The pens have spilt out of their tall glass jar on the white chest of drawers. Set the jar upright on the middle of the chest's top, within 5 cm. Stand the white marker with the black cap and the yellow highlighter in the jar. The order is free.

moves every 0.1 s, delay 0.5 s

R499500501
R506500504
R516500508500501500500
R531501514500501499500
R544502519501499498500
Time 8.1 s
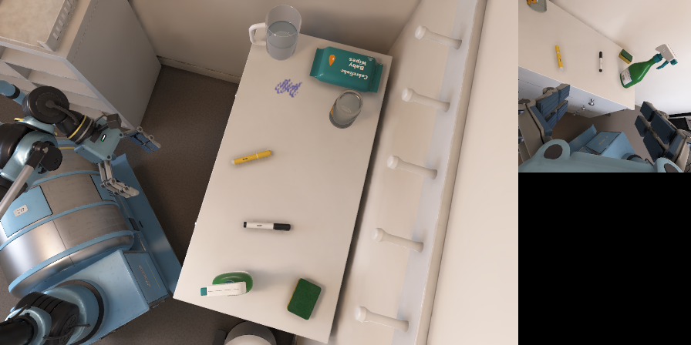C579 R435728295565565460477468408120

R555504524503494496500
R561505526504490494500
R563507528505487494500
R564508528505485494495
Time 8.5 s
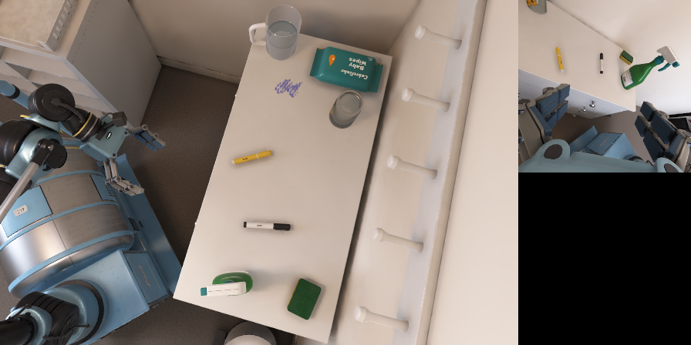C579 R439728297564565460476468408120

R564509528506484494500
R564509528507484494493
R563510528507484495500
R563511528507483495496
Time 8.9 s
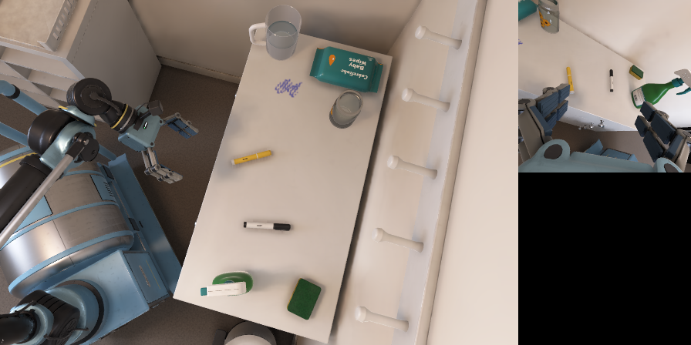C579 R465731308572563470484473405120

R562512528508483496500
R562513528508482497497
R562514528508482498500
R562515528508482498500
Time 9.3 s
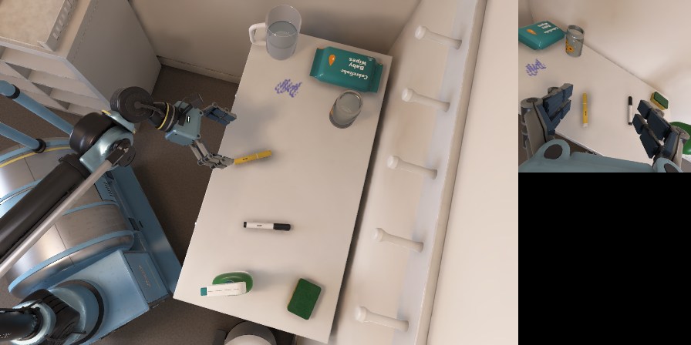C579 R488735317579560488500481402113

R560517528508484498500
R558518527507486499500
R552518524505491499500
R543518520503495499500
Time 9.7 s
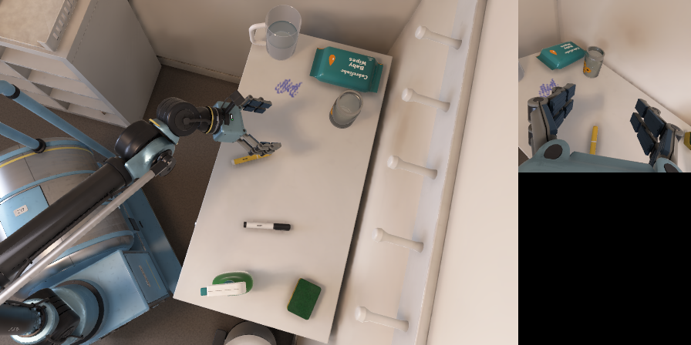C579 R516741330581557516526491404106

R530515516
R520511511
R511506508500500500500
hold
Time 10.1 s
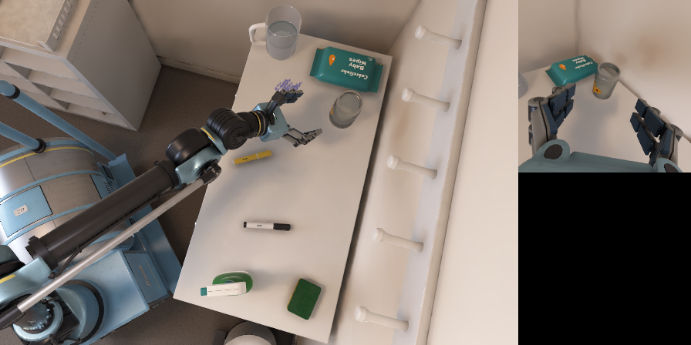C579 R537747339577554535542498409106

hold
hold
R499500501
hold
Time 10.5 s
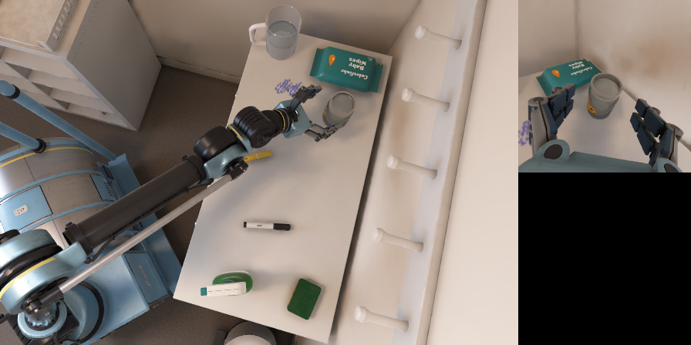C579 R550753345576553537544500410106

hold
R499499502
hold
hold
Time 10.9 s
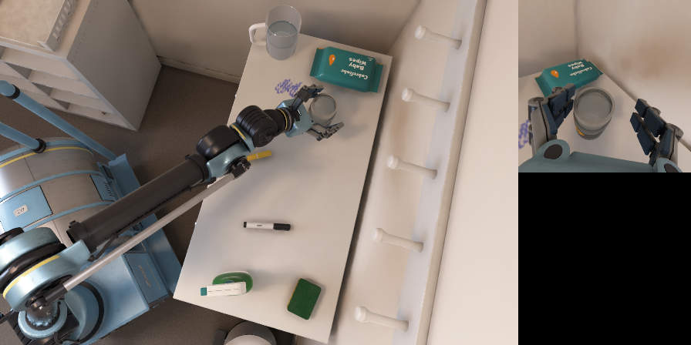C579 R550754345576553537544500410106

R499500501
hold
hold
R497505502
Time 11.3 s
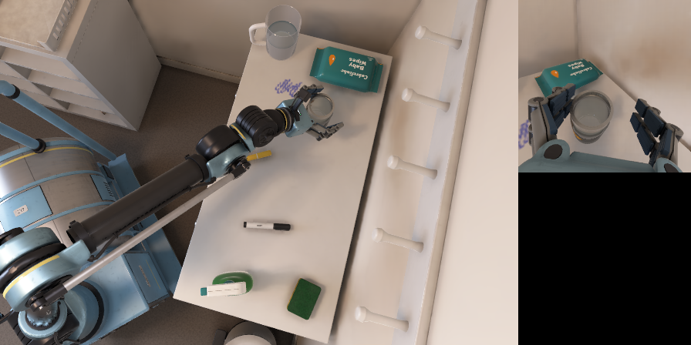C579 R550754345576553537544500410106

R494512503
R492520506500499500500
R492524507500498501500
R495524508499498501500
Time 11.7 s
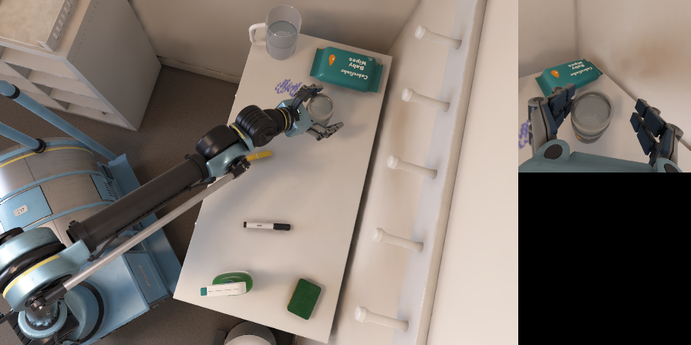C579 R550754345576553537544500410106

R498521507499498501500
R501515507
R503509505
R502504503500500500500
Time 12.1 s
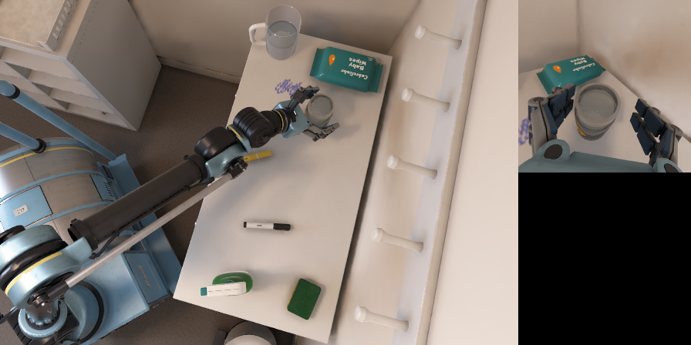C579 R547761347576553539545500411106

hold
hold
R500500501500500500460
R500500501500500500460
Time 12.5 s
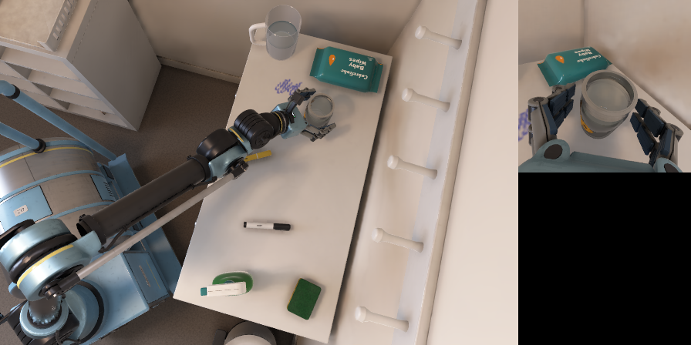C579 R547767349575554540547500412106

R499500501500500500460
R499499501500500500472
hold
hold
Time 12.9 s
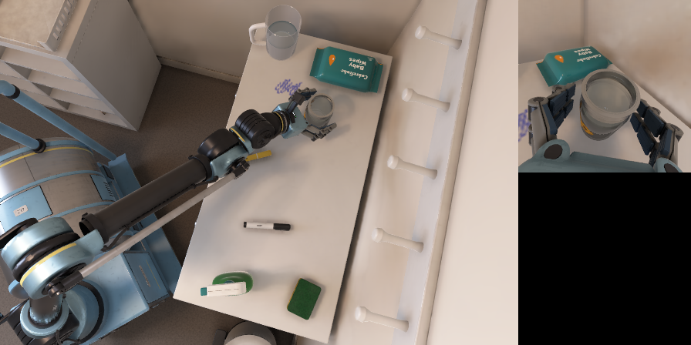C579 R547768349575553540547500412106

R499499501
R499494501
R499489500
R498485498
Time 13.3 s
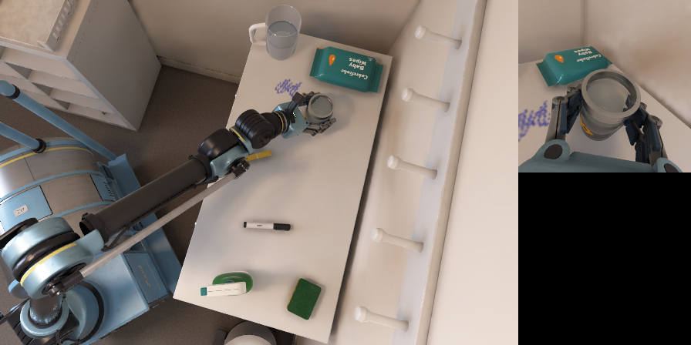C579 R548768349575553540547500412076

R497485497
R496487497
R497491498
R498495499
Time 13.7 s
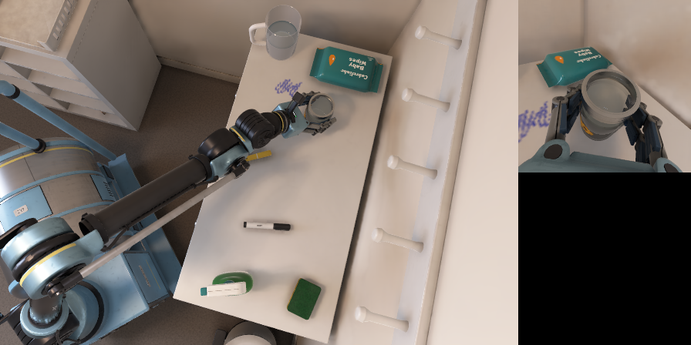C579 R547767349575553540547500412076

hold
hold
hold
R495497493
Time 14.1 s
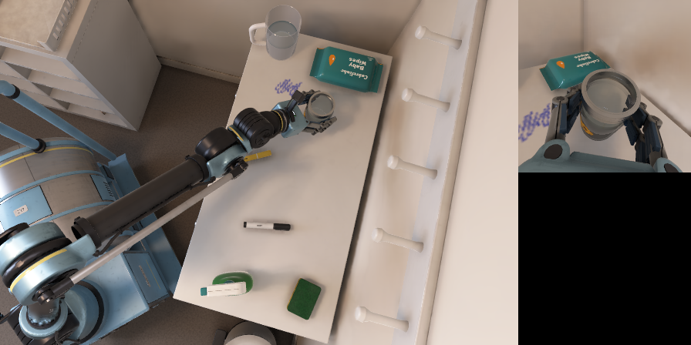C579 R547761347575554540547500412076

R490495484500501500500
R483493471500502500500
R478493462500503500500
R474495452499503500500
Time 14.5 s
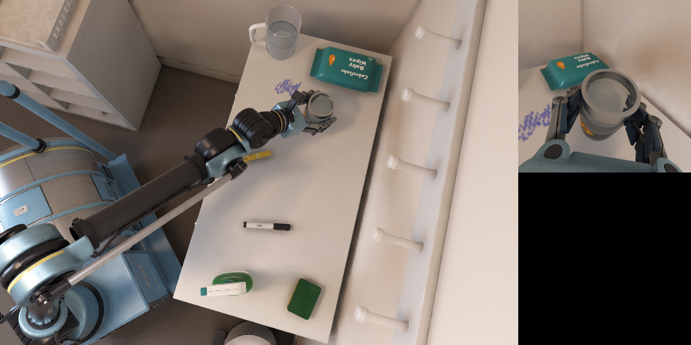C579 R546761347575553540547500412076

R472498449499503500500
R474503451499504500500
R477508458500504500500
R483514470
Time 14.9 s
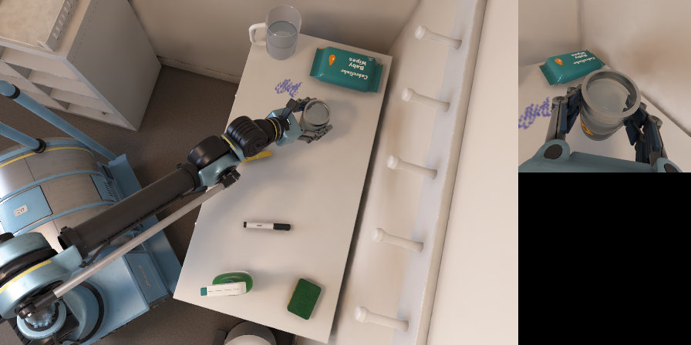C579 R541759336576553538545500411076

R488517480500502500500
R495515492
R498511498
R499509501499500501500
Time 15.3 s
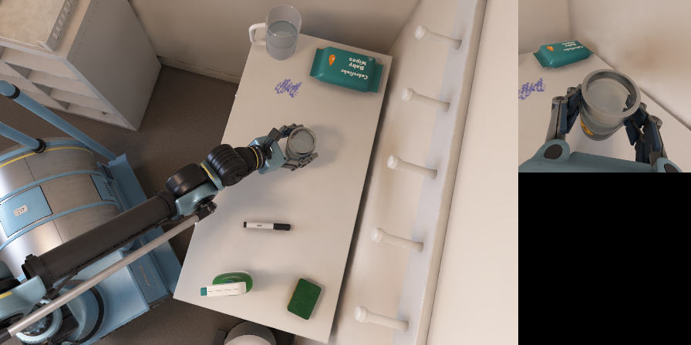C579 R532759319577553535541500409076

R499507501499500501529
hold
R499501501500500500500
hold
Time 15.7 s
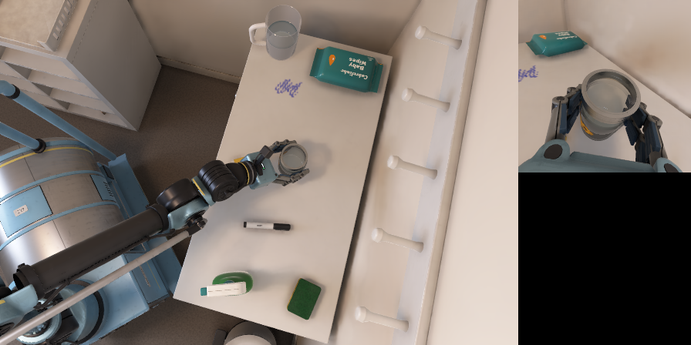C579 R528765311578553534539500408076

hold
hold
R493493498
R485485495
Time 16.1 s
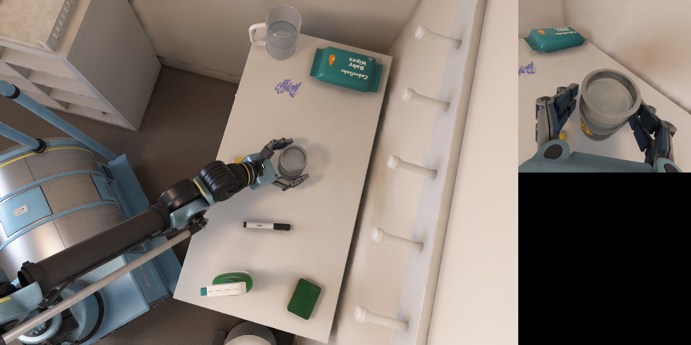C579 R528768311578554533539500408104

R473474491
R465468489500500500497
R454468491500502500500
R447474497499504501462
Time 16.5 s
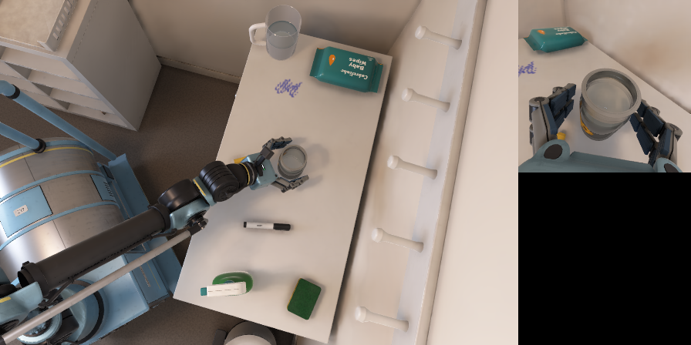C579 R528768311578553533539500408105

R441488509499505502500
R441503517499505502460
R448519522499506502468
R457531522499506502500
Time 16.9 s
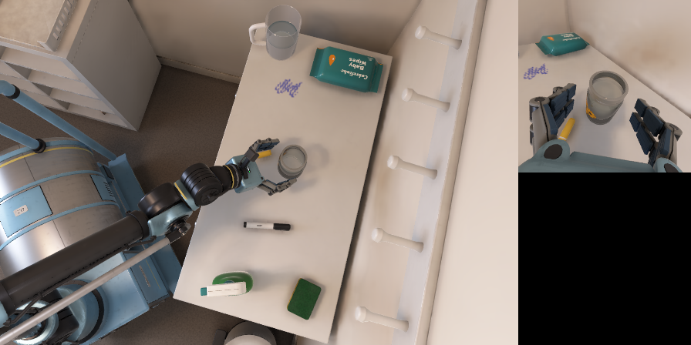C579 R516757307578554533539500408103

R474537518500504501500
R488537512500502501500
R498530506500501501500
R500520504
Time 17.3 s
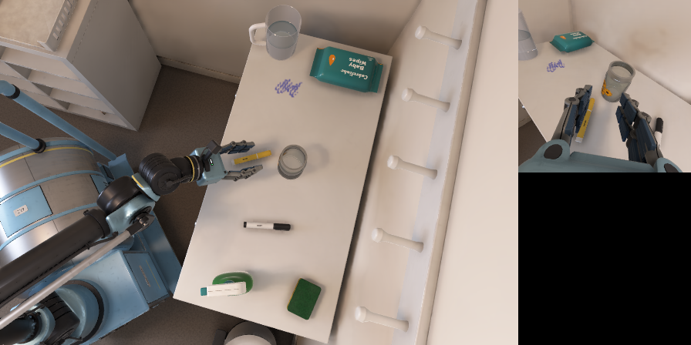C579 R493754310579555527533500405049

R500509502
R500503502
hold
hold
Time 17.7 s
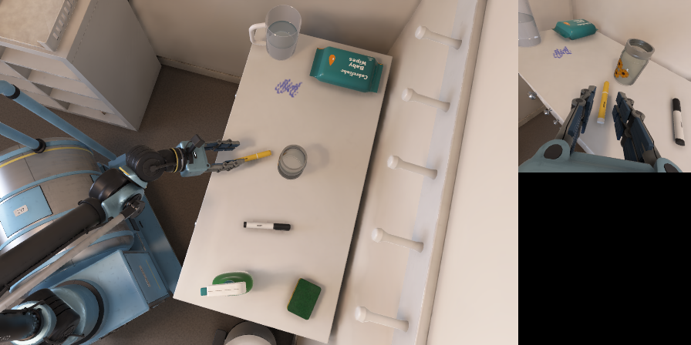C579 R484769316580556522527500404040

hold
R500504498
R500508495
R500511495
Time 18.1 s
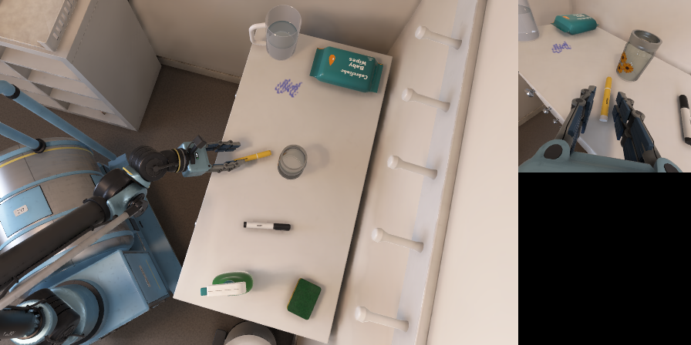C579 R484771316580556522527500404040

R499511498
R500509500
R500506501
hold
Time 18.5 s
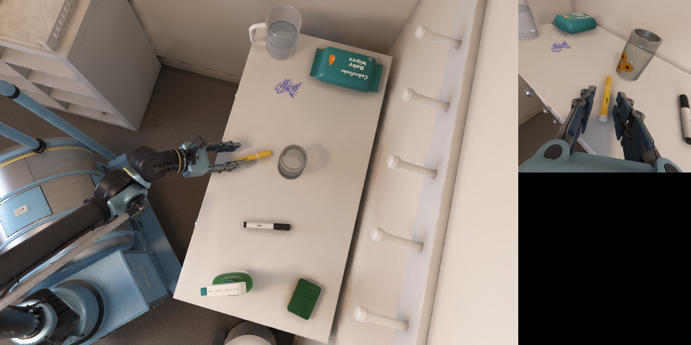C579 R485773315579556523527500404040

R499501501
R499500501500500500460
hold
hold
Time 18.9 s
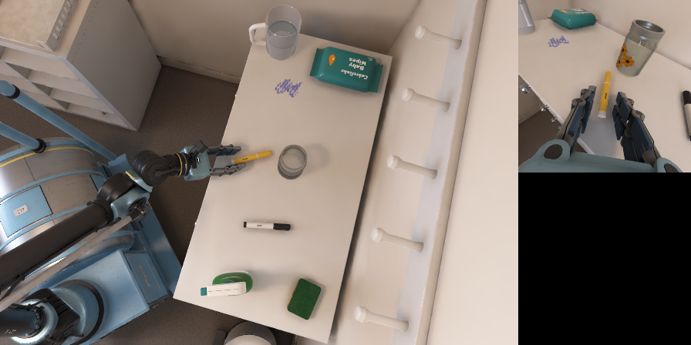C579 R485776314579556523527500404040

hold
R499499500
R499493500
R499486501
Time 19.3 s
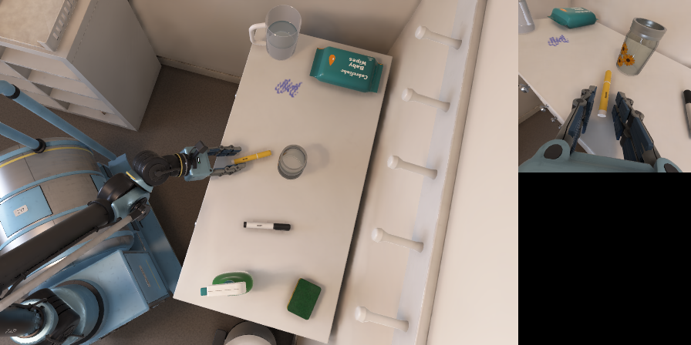C579 R485777314579556523527500404031

R499478501
R500473501
R499472501
R499475501
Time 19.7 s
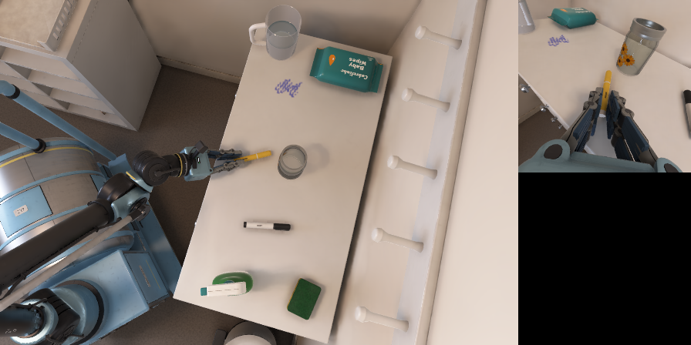C579 R485776314579556523527500404015

R499482501
R500488501
R500494501
hold
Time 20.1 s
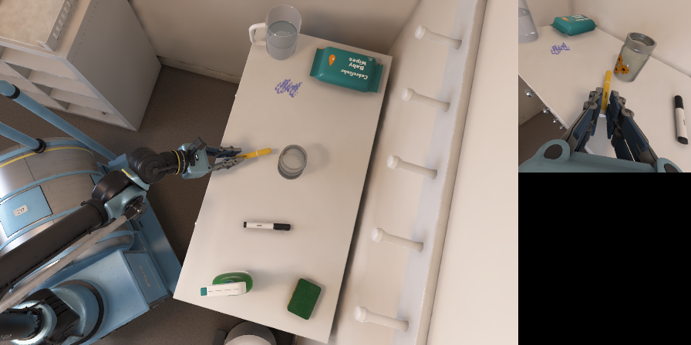C579 R485767314579557522527500404015

hold
R502490503502501501500
R505479507506502502500
R511471512515503505500
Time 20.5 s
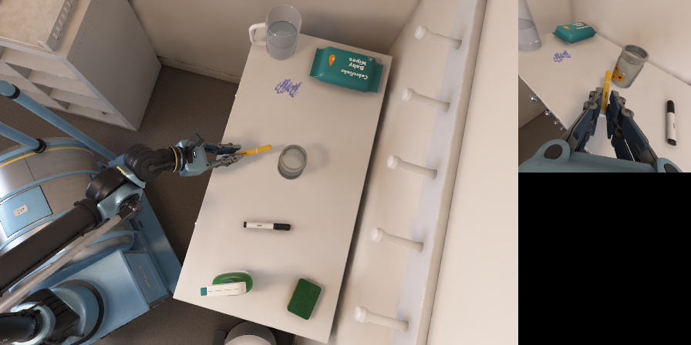C579 R485760314579557523527500404015

R516470517523504507500
R519471518529506511500
R519474518530507514500
R520477516530508516500
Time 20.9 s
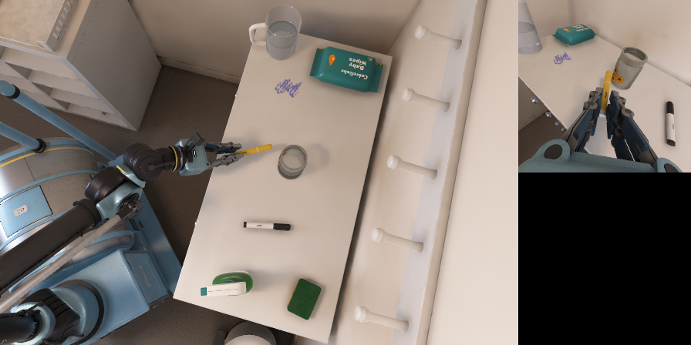C579 R485758315579557523526502404015

R521478514529508518500
R521479512528508520500
R522478511526509522500
R522479509524510524500
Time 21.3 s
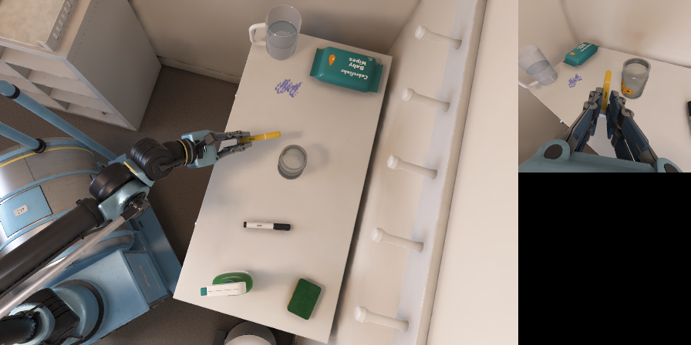C579 R492747321574557536517536408015

R522479506522510526500
R522480501520510527500
R522480498517511528500
R520481494515513529500
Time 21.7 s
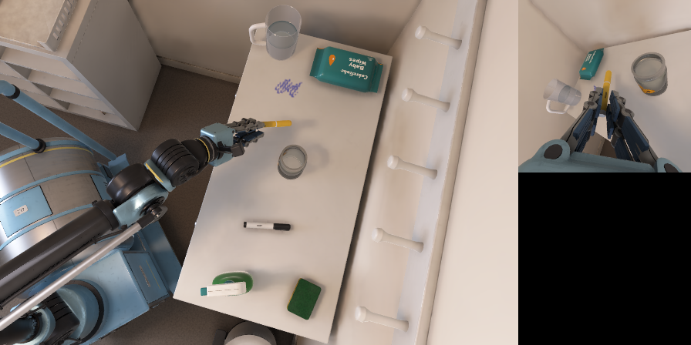C579 R500738326563559551493570429015

R518482491512514529500
R517483486510515530500
R516485483508516530500
R514487479505517530500
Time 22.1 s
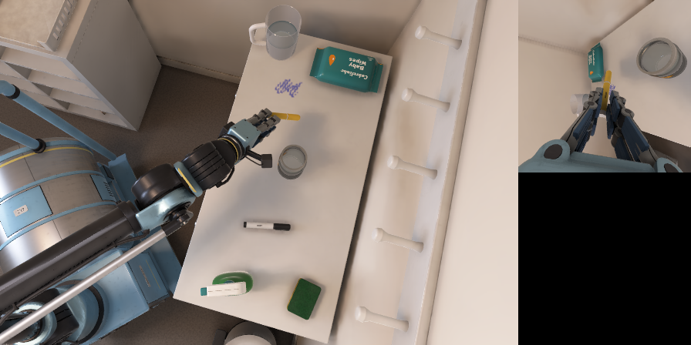C579 R510730328548563561456578455015

R512489477503518530500
R510491474501518529500
R509494470499519526500
R507498467497517521500
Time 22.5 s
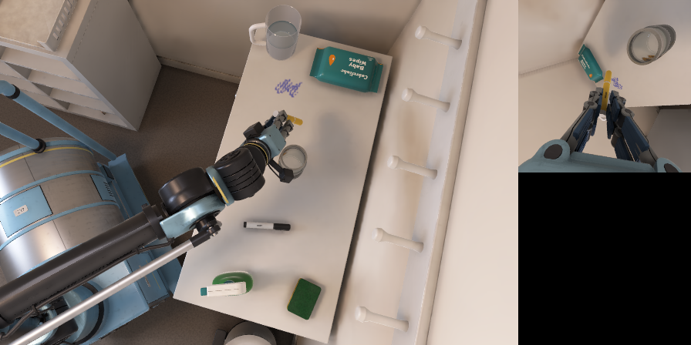C579 R517722323533570564420556479015

R505503467497514515500
R503509476498508508500
R501512487
R500508496499501500500
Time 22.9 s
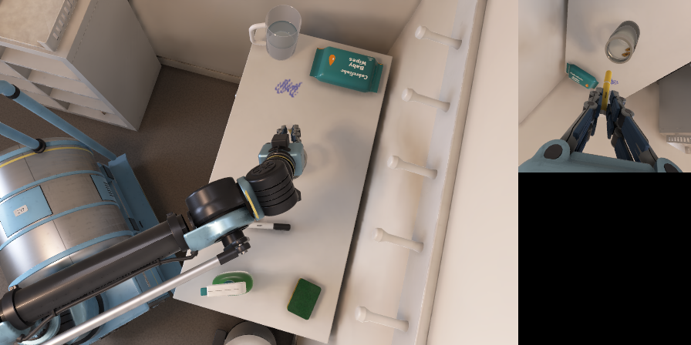C579 R522718313518578560402519504015

hold
hold
R499500501
hold
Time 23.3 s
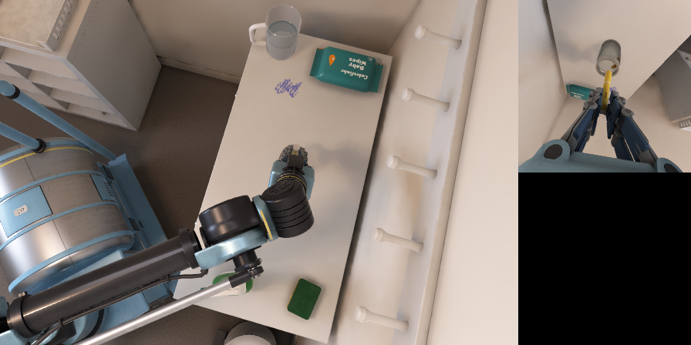C579 R524720301512582556402501520015

R500504500
R502511500
R502521500
R501529501
R500535501
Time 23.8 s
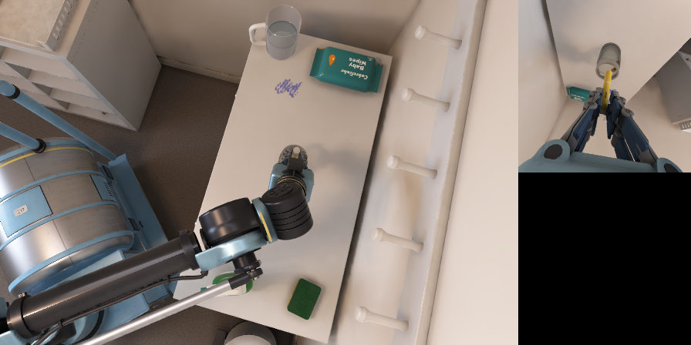C579 R524722300513582555402501521015

R500537501
R500534500
R500529501
R500523501
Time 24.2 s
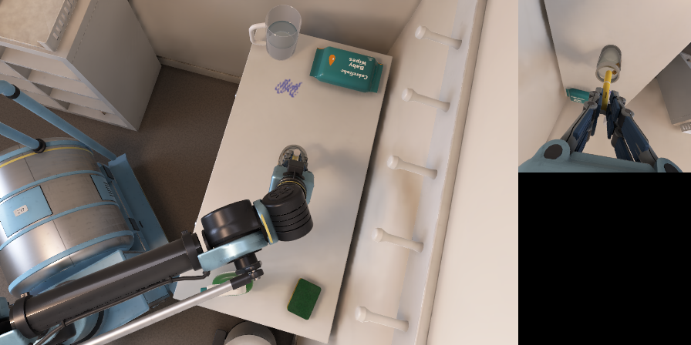C579 R525726300513582555402501521015

R500517501
R500511501
R499508501
R499506501500500500514
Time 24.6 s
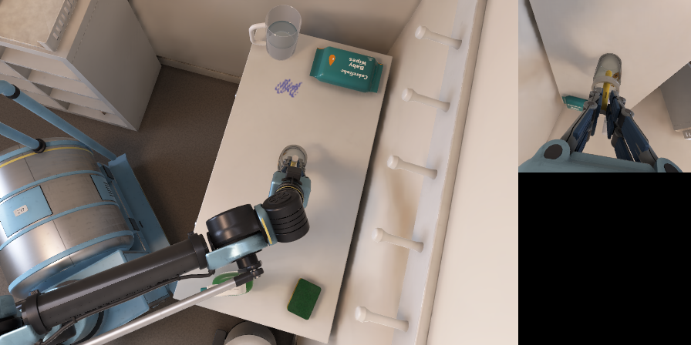C579 R525741300513582556402501521015

hold
hold
hold
hold
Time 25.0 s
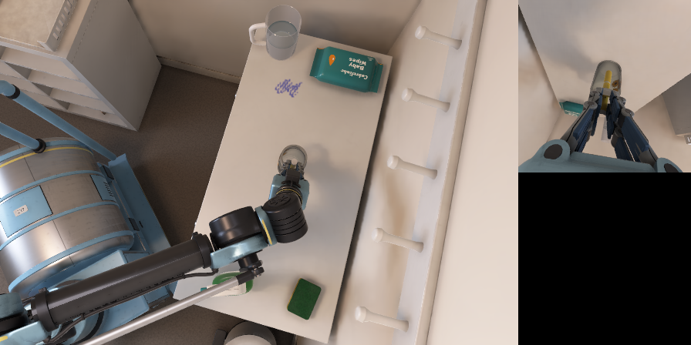C579 R525749300513582555402501521015

hold
hold
hold
hold
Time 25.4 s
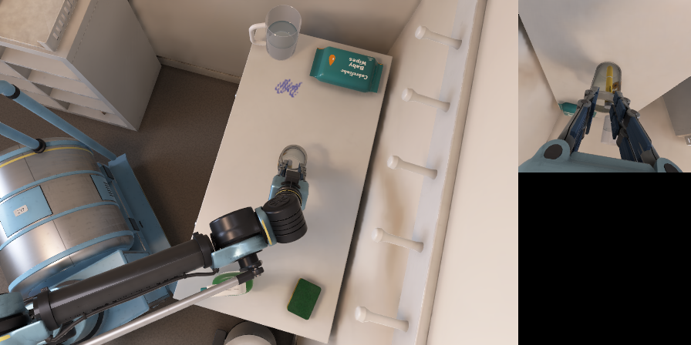C579 R525750299513582555402501521029

R499498500
R499490497
R497482493498499499500
R491478487493495493500
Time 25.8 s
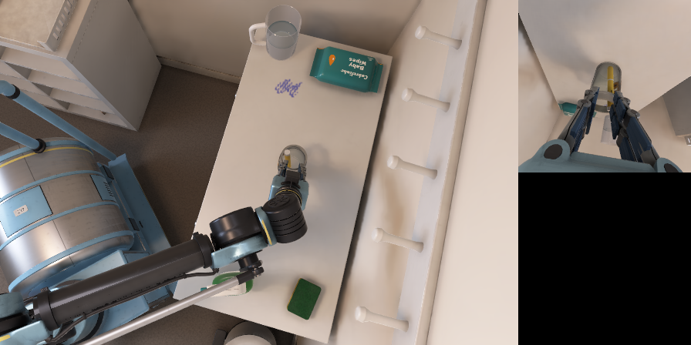C579 R525750299513582555402501521029

R485481482488490487500
R481488482483486483500
R481497484480483481503
R481502485479481480500
